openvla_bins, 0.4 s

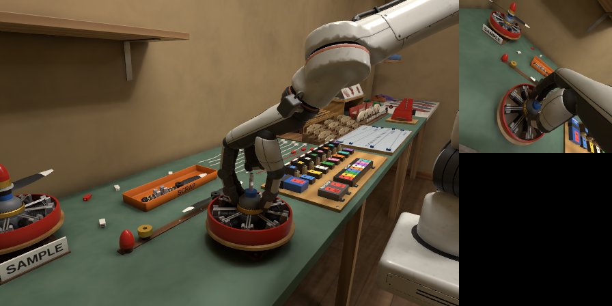R 42 86 572, 2 95 32, -78 -19 59, 39, tips 21 37 176, 34 97 178, 9 97 178, -14 59 84, -31 57 76. Base. Camera 334, 1 -96 -29

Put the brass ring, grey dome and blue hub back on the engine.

128 121 127 128 128 128 70 127 127 129 128 129 128 128 128 128 128 127 131 128 128 131 128 128 128
